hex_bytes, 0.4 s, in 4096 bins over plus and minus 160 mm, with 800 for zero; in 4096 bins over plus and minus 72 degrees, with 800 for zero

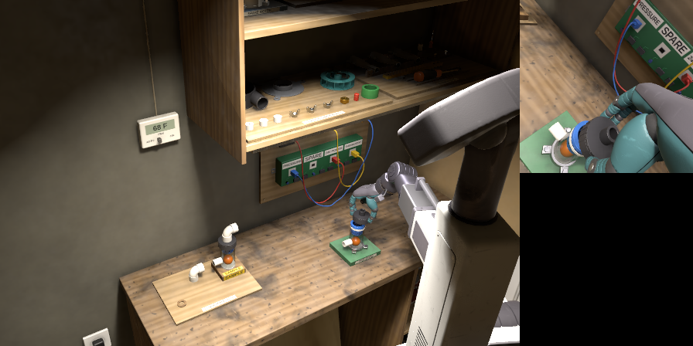R 338 1009 1364, 0 100 0, -70 0 71, 50, tips 15 14 122, 24 79 123, 6 79 123, -8 29 64, -17 31 56. Base. Camera 1160, 0 53 85, 100 0 0

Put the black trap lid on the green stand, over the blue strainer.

86B844895800800800A00800800800800800800800800800800800800800800800800800800
